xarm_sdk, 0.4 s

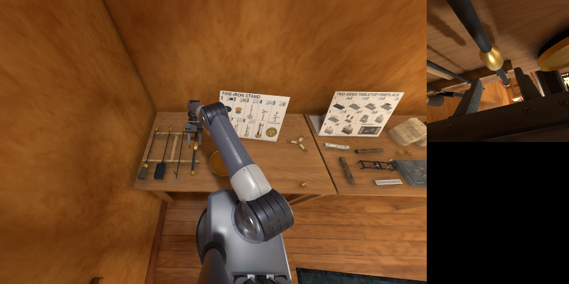R 490 271 80, -71 2 -71, -3 -100 0, 55. Base. Head 0 57. Camera 12 154 835, 54 0 -84, 0 -100 0
arm.set_servo_cartesian([489.9, 271.0, 79.9, -179.7, 44.9, -1.3])
arm.set_gripper_position(423)
base.move(0.0, 0.0, 0.0)
head.move(-0.1, 57.3)

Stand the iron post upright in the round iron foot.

arm.set_servo_cartesian([489.8, 271.5, 40.1, -179.7, 44.8, -1.2])
base.move(0.1, 0.0, 0.0)
